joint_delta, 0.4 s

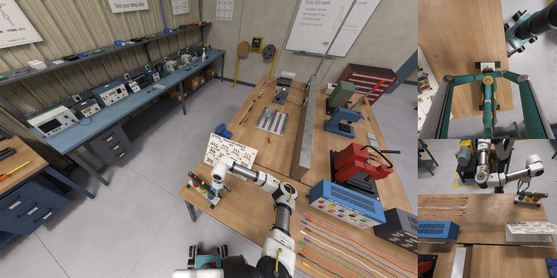R joints 72 36 -72 107 -103 101 140, 442 -70 174, 0 0 -100, -31 95 0, 20, tips 0 -14 199, 15 5 199, -15 10 200. Torso joints 491. Base. Camera 58 -10 1137, 68 -1 -73, -2 -100 0

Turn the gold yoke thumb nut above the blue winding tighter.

R491494513498494510672485t501518493i467500488m522476488 B500500500
